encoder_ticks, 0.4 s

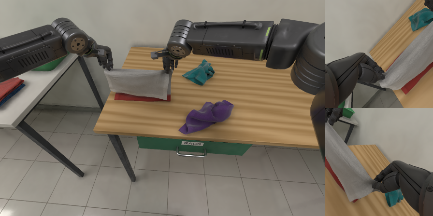R joints 108 13 -111 77 75 -51 59, 642 24 972, 9 2 -100, 96 28 9, 1, tips 14 31 105, 18 44 106, 7 45 106, -10 38 102, -23 40 92. L joints 98 53 -95 89 73 -54 33, 642 258 971, 9 -1 -100, -98 17 -9, 0, tips 13 -34 105, 18 -45 106, 6 -44 106, -10 -38 102, -23 -40 92. Torso joints 645. Base. Head 4 48. Camera 133 7 1313, 66 5 -75, 7 -100 0
3278,2195,785,2930,2901,1471,2723,1,14,31,105,18,44,106,7,45,106,-10,38,102,-23,40,92,3166,2646,962,3060,2880,1431,2429,0,13,-34,105,18,-45,106,6,-44,106,-10,-38,102,-23,-40,92,645,0,0,2048,2094,2595

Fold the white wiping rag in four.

3289,2227,763,3048,2781,1465,2878,0,19,72,78,15,19,93,4,31,99,-10,38,102,-23,40,92,3148,2708,959,3164,2802,1461,2500,0,19,-75,78,15,-19,92,4,-31,98,-10,-39,102,-23,-40,92,645,0,0,2048,2094,2596
